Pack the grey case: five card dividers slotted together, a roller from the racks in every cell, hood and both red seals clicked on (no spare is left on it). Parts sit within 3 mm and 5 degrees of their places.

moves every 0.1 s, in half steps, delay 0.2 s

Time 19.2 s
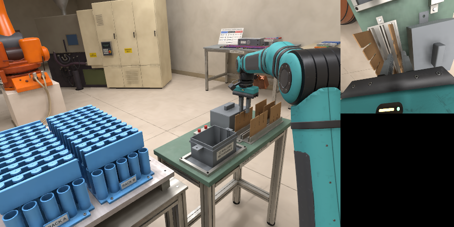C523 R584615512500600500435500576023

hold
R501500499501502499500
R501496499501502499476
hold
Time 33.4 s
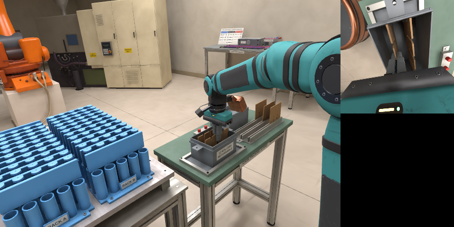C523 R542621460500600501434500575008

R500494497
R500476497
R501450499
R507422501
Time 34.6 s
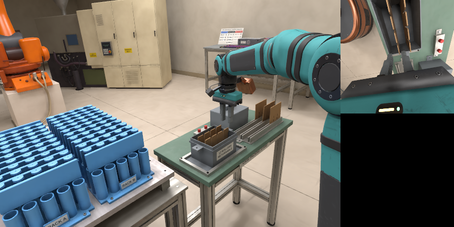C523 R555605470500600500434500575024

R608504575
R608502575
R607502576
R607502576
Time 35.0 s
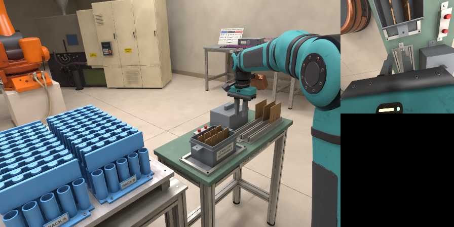C523 R573605484500600500434500575024

R607502576
R607502576
R605502575
R607502576
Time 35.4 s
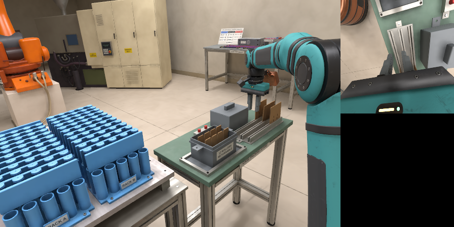C523 R592606497500600500434500575024

R608502575
R606502573
R602502569
R586502560
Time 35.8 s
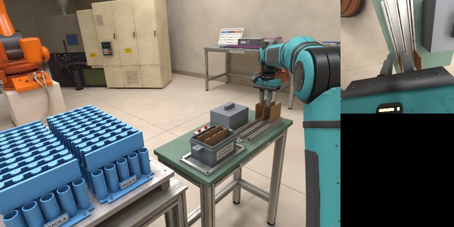C523 R610607511500600500434500575024

R567500548
R541500527
hold
hold
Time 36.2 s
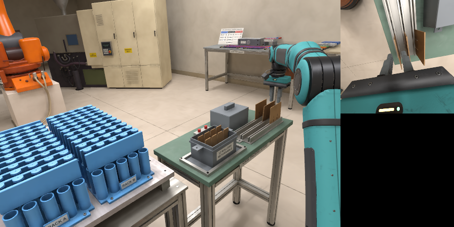C523 R626608522500600500434500575024

hold
hold
R500512500
R499526501
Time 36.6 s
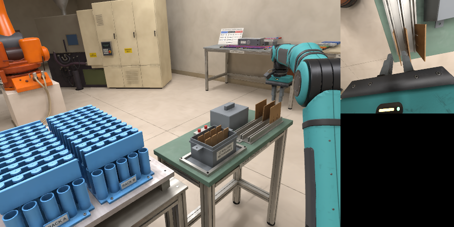C523 R628608524500600500434500575024

R499544501
R499548499
R500548497
R500542497
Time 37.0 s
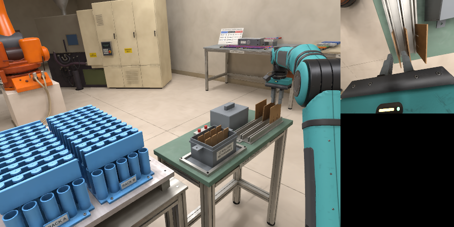C523 R628612525500600500434500575024

R501526499
hold
hold
R500496497500500500476
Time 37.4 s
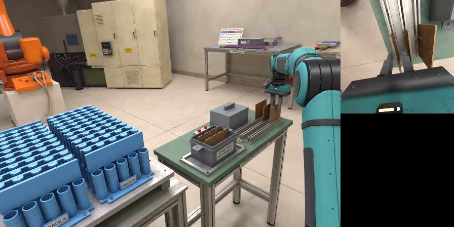C523 R628620524500600500434500575024

hold
hold
hold
R500494500
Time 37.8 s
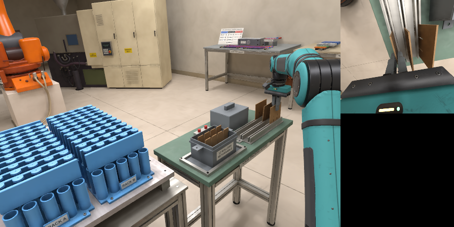C523 R628620524500600500434500575003

R500472500
R500444500501498501500
R499406499503488503500
R496382496503478503500
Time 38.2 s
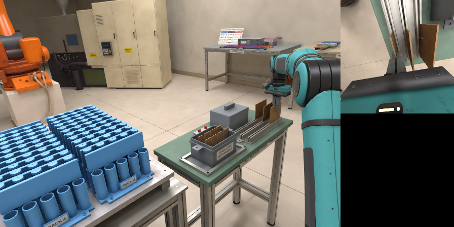C523 R628620524501600499434501575002

R484374488504464501500
R472384477503458500500
R450408462503452500500
R433430449503452500500
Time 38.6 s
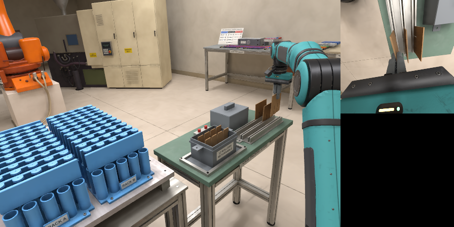C523 R627602524500600501426500568002

R411458434503452500500
R399476424504454501500
R390490418504454501500
R389496417503456503500
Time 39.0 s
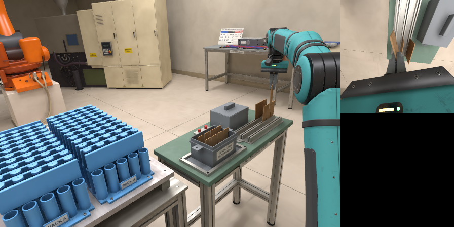C523 R617589517500600502410499544002

R386496417501456501500
R385498416501456501500
R385498416503456500500
R387498416503456500500
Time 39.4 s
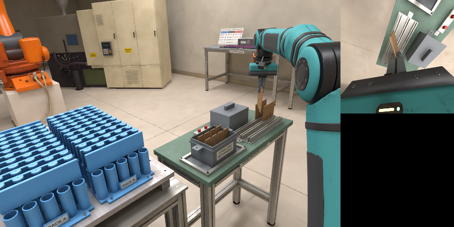C523 R597588503499600504401498517002

R387496416503456500500
R386496417503456503500
R385496416503456503500
R385498416501454501500
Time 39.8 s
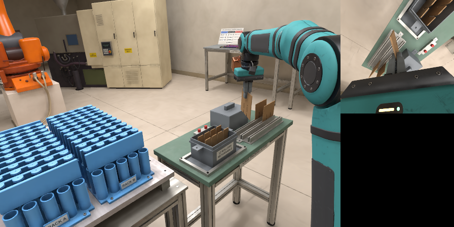C523 R577588488499600505401499490002

R385498416501454501500
R386498417501456501500
R386498417503456503500
R390500418503458503500
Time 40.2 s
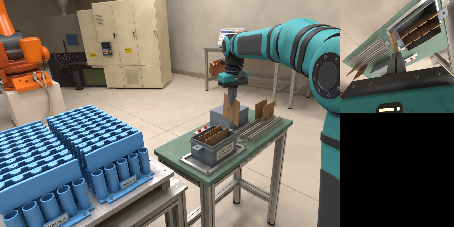C523 R557588474497600506407500463002

R405504429501462501500
R425506445501472501500
R456506468500482503500
hold
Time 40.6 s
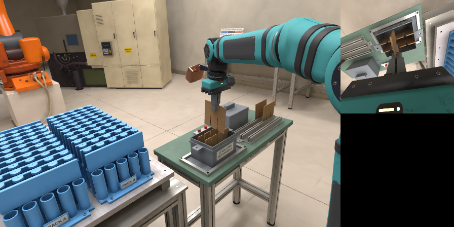C523 R538589460495600507420500440002

R497498494499498501500
hold
hold
R500508497
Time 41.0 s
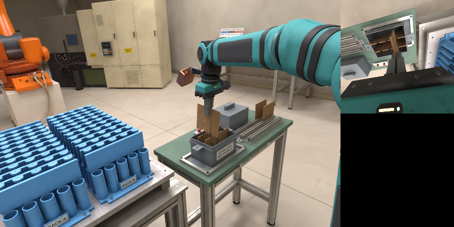C523 R532590456494600507425499434002

R500520497501502499500
R500530497
R503532497
R504528496
